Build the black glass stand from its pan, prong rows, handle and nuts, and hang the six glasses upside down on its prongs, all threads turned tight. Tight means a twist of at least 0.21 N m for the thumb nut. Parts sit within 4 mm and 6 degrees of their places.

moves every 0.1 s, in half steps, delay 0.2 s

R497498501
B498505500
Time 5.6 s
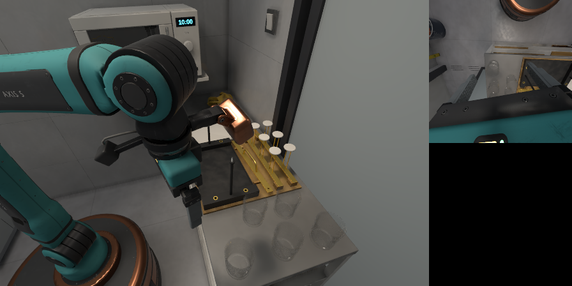C539 R484583309500600500448500586110

B493517500
B487532500
B483543500
B481548500
B482546500
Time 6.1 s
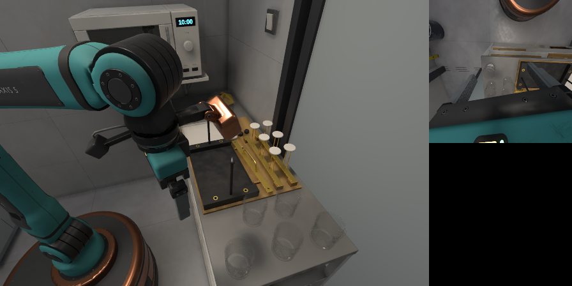C539 R476583315500600500449500586110

B486537500
B492522500
hold
hold
R499498497
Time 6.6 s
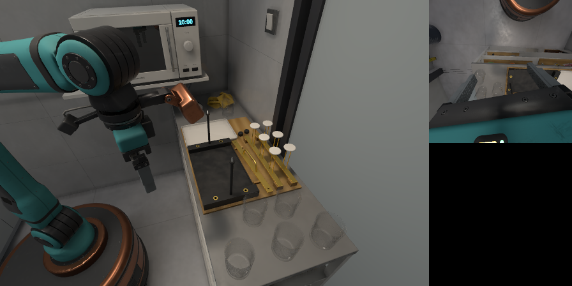C539 R460582327500600500448500586110

hold
hold
hold
hold
R496504514497502498500
R496514530490506497491
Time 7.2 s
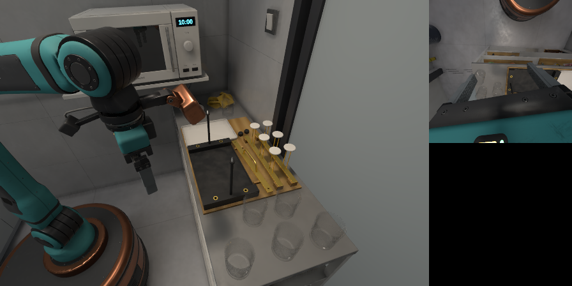C539 R461583327500600500448500586110

R495532567479514492500
R495548596470520485494
R495558618467522477500
R496560625467518472493
R497562626471514467500
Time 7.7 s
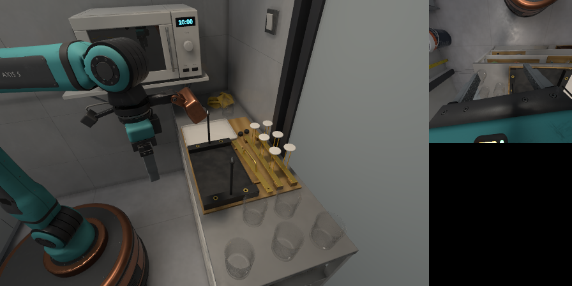C539 R461589339505599486457515589095

R500560628474510463493
R500560629482506458500
R501562633487504455493
R502564637493500453500
R501564640500496451493
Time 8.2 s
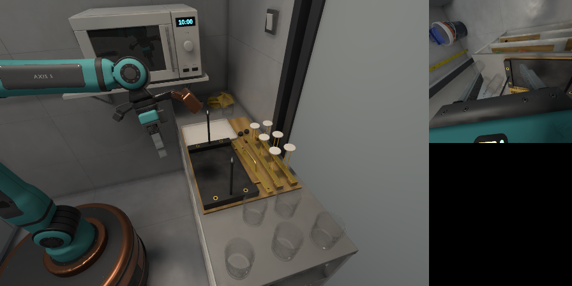C539 R461603368528589464474543587074

R502564644507492454500
R500564645512490456493
R501564645517488457500
R499564646522486461493
R499564646528484464500
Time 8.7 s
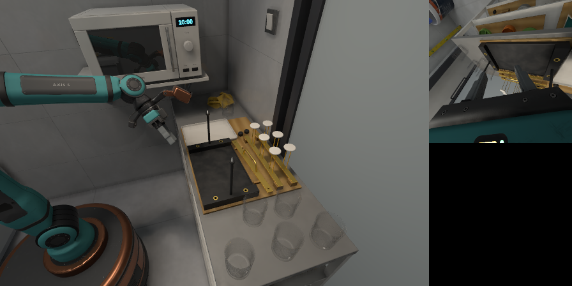C539 R461619403562572469489548587060

R498566648530482470493
R497566648535480475500
R496568651538480481494
R495566649541480487500
R495568650540480492495
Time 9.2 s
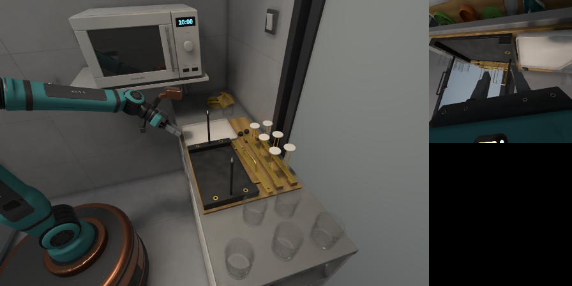C539 R461633433579561490487531594040

R499564649538480498500
R504560647534482502500
R518548640525488503500
R532536634514494503500
R535522603
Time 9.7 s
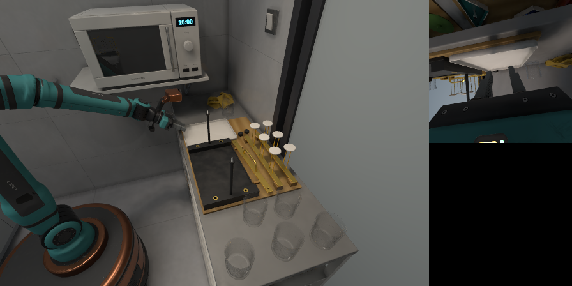C539 R461647467581556518475505597035

R526512569
R513502530503498499500
hold
hold
hold
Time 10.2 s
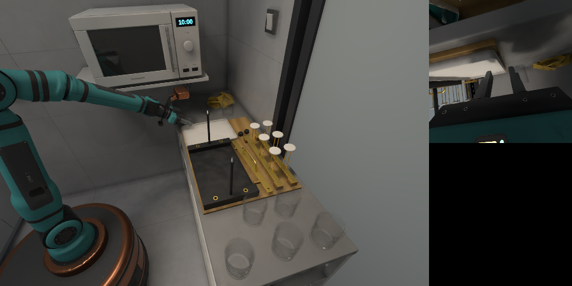C539 R466652485580556522473500596035

hold
hold
hold
R499496497
R499494497
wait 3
E498505
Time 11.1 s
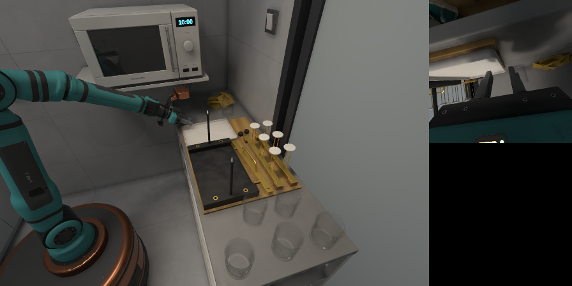C539 R466652485580556523473500596035

E488527
E474559
E460592
E451613
E450615
E458597
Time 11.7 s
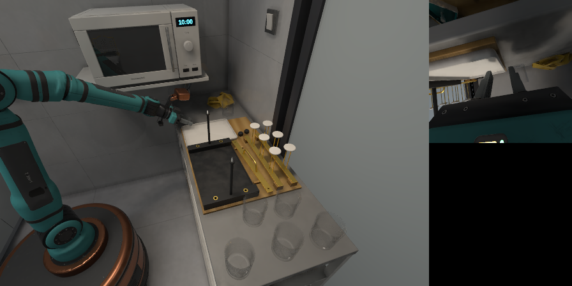C539 R466652485580556522473500596035

E472563
hold
hold
hold
hold
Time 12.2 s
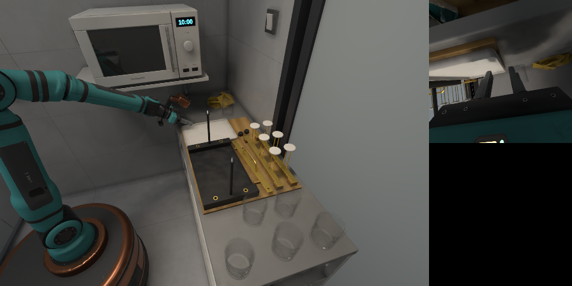C539 R466652485580556522473500596035

hold
hold
R508508502500500500496
R515516504500500500493
R521524508
R519522507
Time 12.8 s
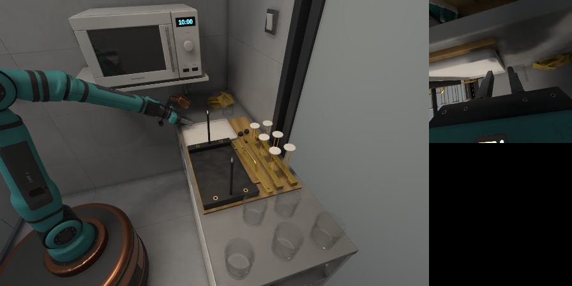C539 R467652485580556522473500596028

R511514505
hold
hold
R499496498500500500472
R501498498
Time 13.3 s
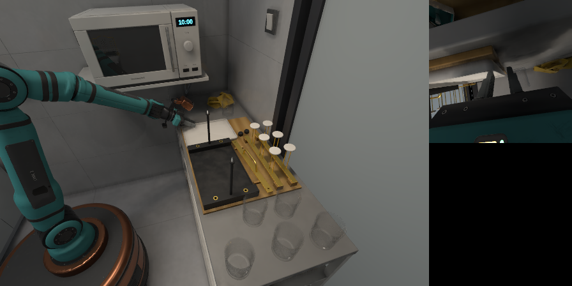C539 R470657487580556522473500596028

hold
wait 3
R499492498
R497484497
R491462495
R481442493
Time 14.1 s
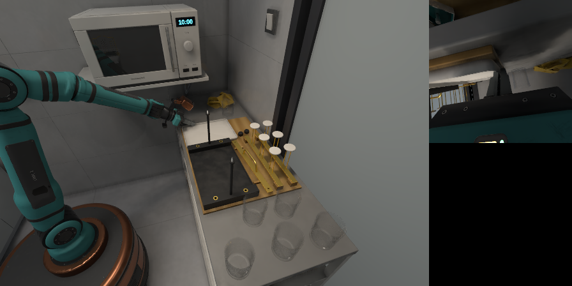C539 R470656487580556522473500596002

R459434482499498498500
R435440472498492499500
R403460452498486499500
R381476438498482501500
R370486422497476503500
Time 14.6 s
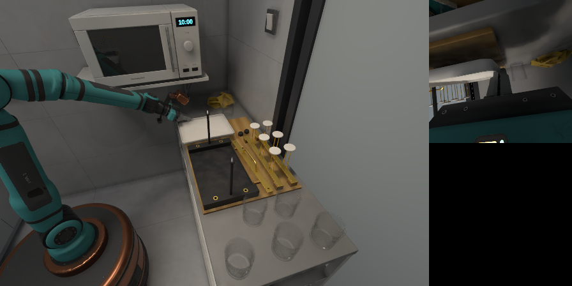C539 R464646485579556523471500596002

R376488413497472503500
R395490413499468504500
R415492417498470504500
R436492428496474503500
R450492438496476502500
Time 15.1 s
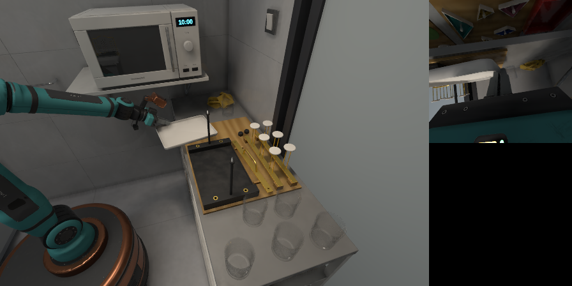C539 R435642466571558539451501587002

R461492446497480501500
R468492451499480502500
R472492454497482500500
R475492457497484500500
R478494458498484499500
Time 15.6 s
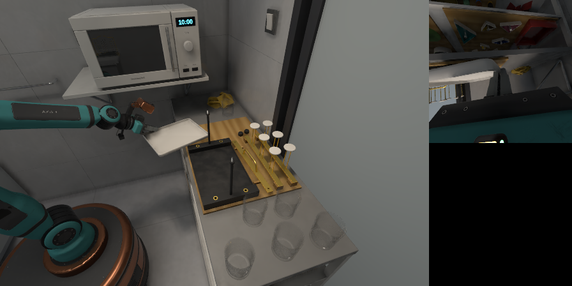C539 R426642454562561549438500578002

R480492459500484500500
R484494458500484500500
R485494455499484499500
R488496453499482499500
R491494449499480499500
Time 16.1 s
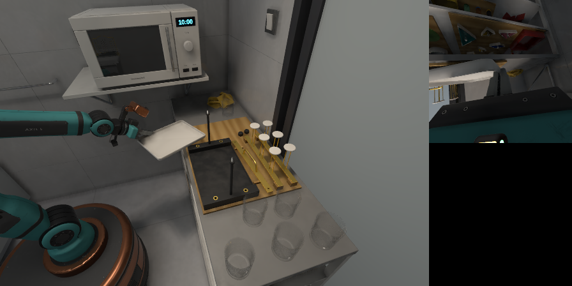C539 R421641445555562556428500570002

R495496443500478500500
R499496439499476498500
R507498432500474497500
R514498429500474497500
R521498428502472499500
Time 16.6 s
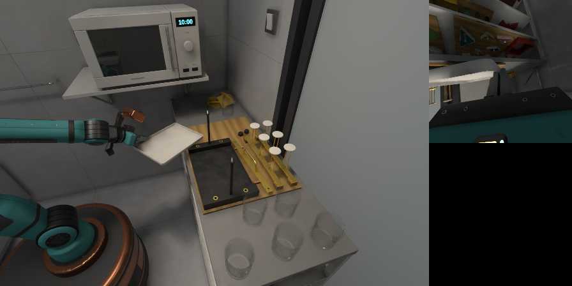C539 R419640433544562564418500557002

R526498425502472499500
R532502423502470499500
R536502415502470499500
R541504408501466497500
R544504400502464499500
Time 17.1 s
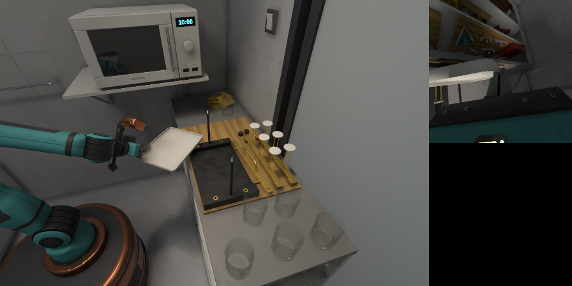C539 R424640417529561574407499537002

R550504386504456499500
R557506372504452499500
R566506364504450499500
R573508372502452500500
R592510404502458500500
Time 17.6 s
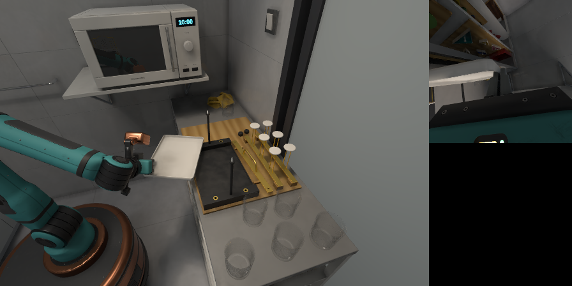C539 R435641391503558582400500503002

R611512441502466500500
R621514475500476500500
R613512496500486500500
R581508505500492498500
R548504506
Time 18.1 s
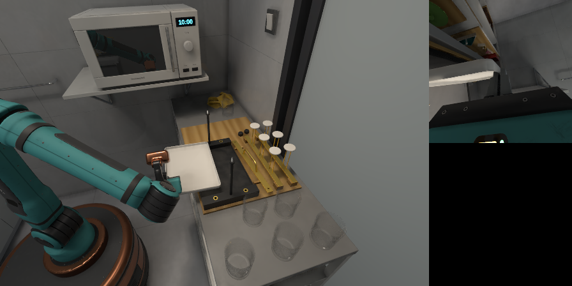C539 R456643374481557580403500477002

R520500503
hold
hold
R498498501502500501500
hold
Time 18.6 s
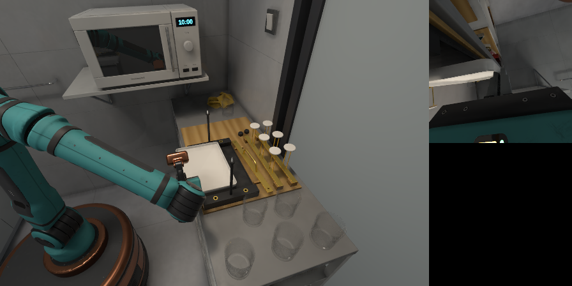C539 R468645374478557579404500473002

hold
R498496499502500499500
hold
hold
R498496501
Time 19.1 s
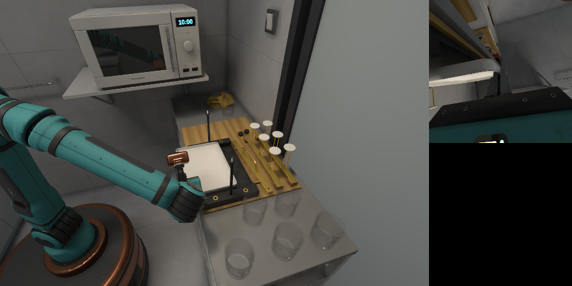C539 R468645374478556580404500473002

hold
hold
hold
R498496501
R495496503
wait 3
R509500505
R523504508
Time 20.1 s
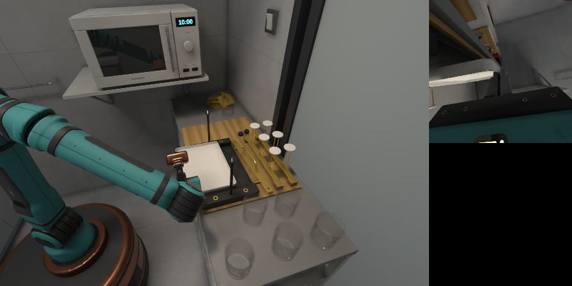C539 R467645375478556580404500473002

R546512515501498498500
R563518520501498496500
R565524520
R555526518
R534526512501500498500
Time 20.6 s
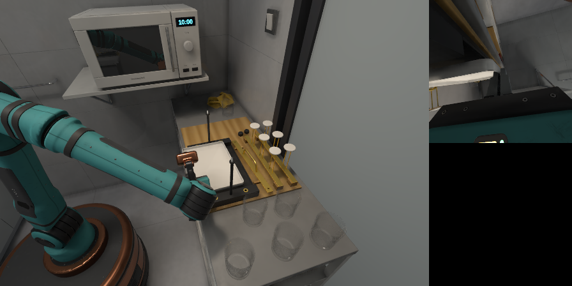C539 R476648378477556580404501472002

R519524508
R505518504
R502510501496502499513
R500510500
hold
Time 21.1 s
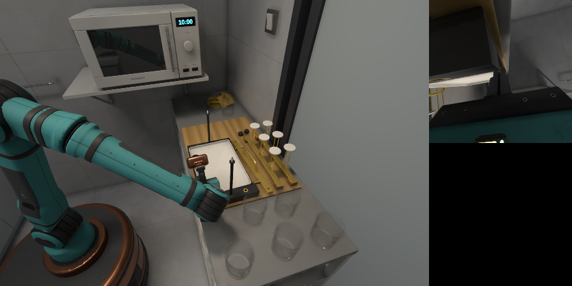C539 R482652380477555581404502472002

hold
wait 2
R495504503
R493502502498500501484
hold
hold
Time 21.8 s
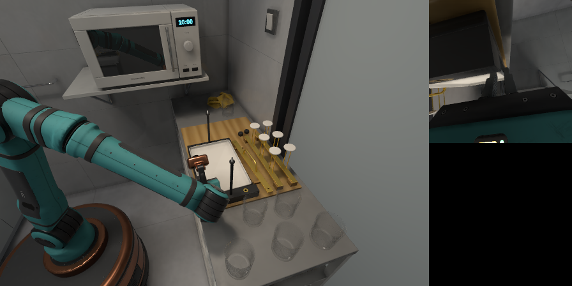C539 R483653379478555580404502472016

R495502503498500499500
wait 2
R498502499
R501504498498502501500
R501504496
R502504494496502501500
